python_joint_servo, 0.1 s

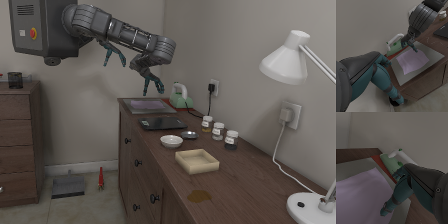R joints 67 46 -92 110 25 -74 90, 552 -169 898, 9 -1 -100, 97 -22 9, 96, tips 15 -12 123, 21 106 124, 4 106 125, -13 107 122. L joints 42 36 -43 128 47 -88 27, 455 71 1047, 0 -1 -100, -80 60 -1, 96, tips 15 12 123, 21 -106 124, 4 -106 125, -13 -107 122. Torso joints 387. Base. Camera -595 -1154 1189, 77 58 -26, 61 -79 7
right.servo_j([1.176, 0.804, -1.608, 1.923, 0.443, -1.295, 1.577])
right.gripper.move(0.096)
right.move_thumb(0.015, -0.012, 0.123)
right.move_index(0.021, 0.106, 0.124)
right.move_middle(0.004, 0.106, 0.125)
right.move_ring(-0.013, 0.107, 0.122)
left.servo_j([0.725, 0.633, -0.748, 2.228, 0.815, -1.530, 0.469])
left.gripper.move(0.096)
left.move_thumb(0.015, 0.012, 0.123)
left.move_index(0.021, -0.106, 0.124)
left.move_middle(0.004, -0.106, 0.125)
left.move_ring(-0.013, -0.107, 0.122)
torso.move(0.387)
base.move(0.000, 0.000, 0.000)

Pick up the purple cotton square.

right.servo_j([1.138, 0.706, -1.598, 1.809, 0.484, -1.298, 1.587])
left.servo_j([0.724, 0.633, -0.748, 2.228, 0.815, -1.529, 0.470])
